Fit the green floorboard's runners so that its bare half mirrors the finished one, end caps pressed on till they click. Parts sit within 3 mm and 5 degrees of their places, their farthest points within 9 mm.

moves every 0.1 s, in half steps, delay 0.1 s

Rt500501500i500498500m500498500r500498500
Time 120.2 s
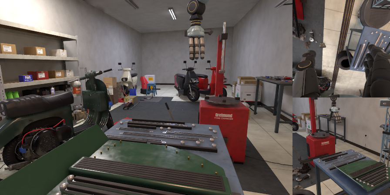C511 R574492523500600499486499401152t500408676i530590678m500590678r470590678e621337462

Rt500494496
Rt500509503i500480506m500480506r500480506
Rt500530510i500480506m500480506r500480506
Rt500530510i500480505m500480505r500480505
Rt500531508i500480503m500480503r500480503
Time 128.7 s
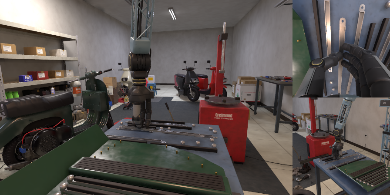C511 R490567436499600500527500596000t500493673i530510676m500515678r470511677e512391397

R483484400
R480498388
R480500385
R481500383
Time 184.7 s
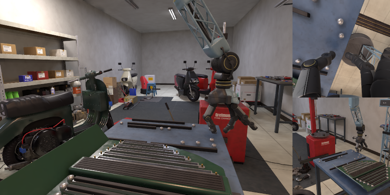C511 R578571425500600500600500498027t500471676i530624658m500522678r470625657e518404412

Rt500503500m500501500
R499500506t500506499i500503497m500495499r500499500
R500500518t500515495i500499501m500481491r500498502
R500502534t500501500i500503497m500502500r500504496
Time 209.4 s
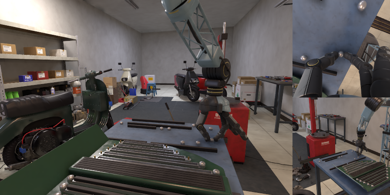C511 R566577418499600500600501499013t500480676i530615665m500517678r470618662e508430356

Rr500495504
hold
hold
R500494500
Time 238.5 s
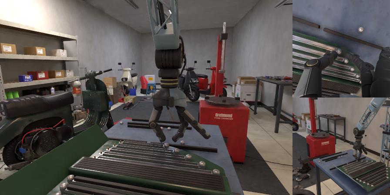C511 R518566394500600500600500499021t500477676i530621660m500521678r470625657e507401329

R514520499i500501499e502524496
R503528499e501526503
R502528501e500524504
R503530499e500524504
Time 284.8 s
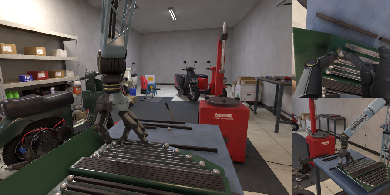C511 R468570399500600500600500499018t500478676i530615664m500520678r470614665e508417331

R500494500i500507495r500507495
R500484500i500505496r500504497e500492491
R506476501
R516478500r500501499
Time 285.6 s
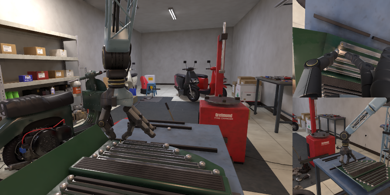C511 R473566399500600500600500499020t500477676i530623659m500520678r470623659e508412329

R504528500
R502528501e504528502
R504530500t500498501
Rt500497502
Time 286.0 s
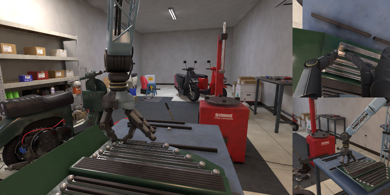C511 R473568399498600500600502499018t500479674i530623659m500521678r470623659e508413329

Rt500496503
Rt500495504
Rt500494504
R506524501
R504514500t500493505
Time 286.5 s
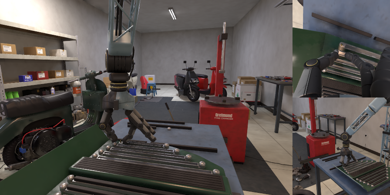C511 R473568399497600500600503499017t500480674i530623659m500521678r470623659e508414329

R502504501499500497500t500492505
R502494501t500492505
R503484504500500500500t500491504
R514476512t500495502
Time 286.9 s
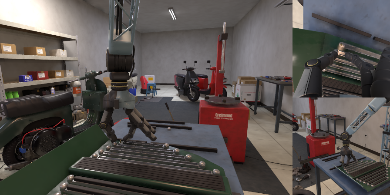C511 R473567399497600500600503499022t500475678i530623659m500521678r470623659e508412330

R531474523t500502498e497478505
R554482543t500504497e496482516
R572492556t500504497e494490528
R585496566499500497500e492496545
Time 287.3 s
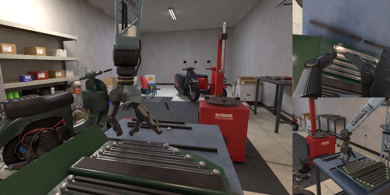C511 R480563405497600500600503499022t500475677i530623659m500521678r470623659e507408331

R588498565e493502546
R589498568e494504549
R590502566501502498500e495506547
R591504567e496512550
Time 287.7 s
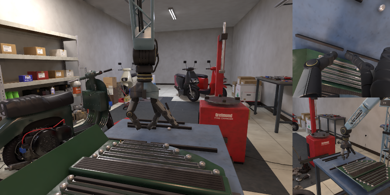C511 R498563418497600500600503499021t500477676i530623659m500521678r470623659e506408340

R588504565499500497500e498518551
R586512564500500496500
R579522560
R565530548
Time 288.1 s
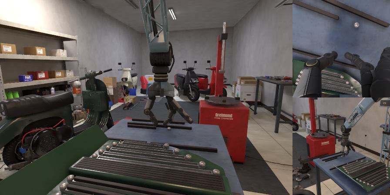C511 R515564431499600500600501499021t500477676i530623659m500521678r470623659e505411350

R551534536e505540537
R533528524e506534523
R521520516e504524514
R510510507
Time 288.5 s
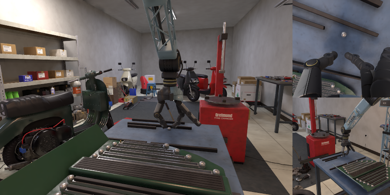C511 R524570438500600500600500499021t500477676i530623659m500521678r470623659e506418359

hold
hold
hold
R501500512
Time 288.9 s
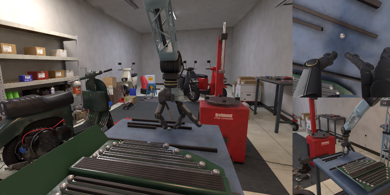C511 R525571439500600500600500499021t500477676i530623659m500521678r470623659e506420360

R502502526
R502504547e505512534
R502506556e507520542
R503508554
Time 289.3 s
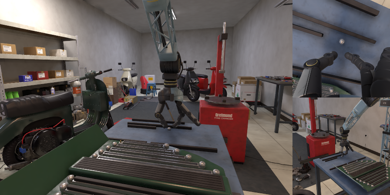C511 R525572445500600500600500498021t500477676i530623659m500521678r470623659e507421364

R502510544
R501516528
R501522512
R502524501
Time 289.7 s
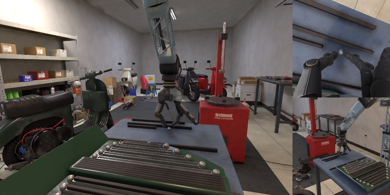C511 R526574452500600500600500499021t500477676i530623659m500521678r470623659e508424371

R498520499e504520500
R498512499
hold
hold
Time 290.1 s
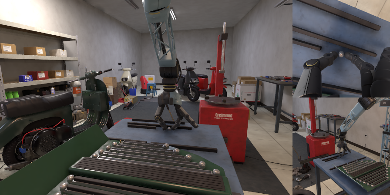C511 R526578452500600500600500498020t500477675i530623659m500520678r470623659e509427372

Rt500501500m500499500r500502498
Rt500504500m500496500
hold
Rm500496500
Rt500504500m500496500
Rt500501500m500498500
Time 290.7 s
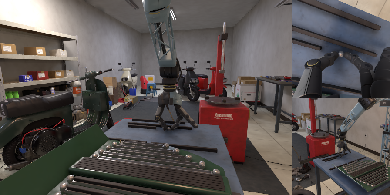C511 R526578452500600500600500498015t500479676i530623659m500518678r470622660e509427372

Rt500502499i500499501m500496498r500500499
Ri500497503r500498502
Rt500503499i500496504m500495498r500497502
Ri500496504r500499501
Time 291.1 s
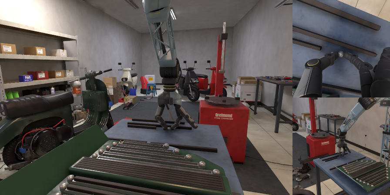C511 R526578452500600500600500498013t500480675i530622659m500517678r470619662e509427372

hold
hold
R500490500i500498502m500496499r500501499
R500478500i500496503
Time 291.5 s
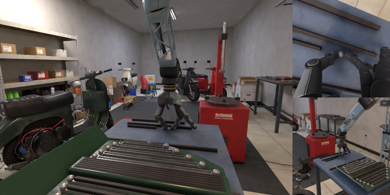C511 R526578452499600500600501498013t500480675i530617663m500516677r470617664e509427372

R496458498
R494442494i500499501r500498501e489458478
R481438485i500499501r500497502
R468446474
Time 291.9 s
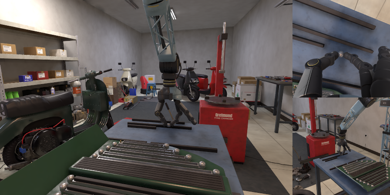C511 R525570452499600500600501498013t500480676i530614666m500517678r470616664e507421370

R449464455i500501499r500496503e490462454
R433480442e492474442
R421492431e494480434
R415498425e497486433
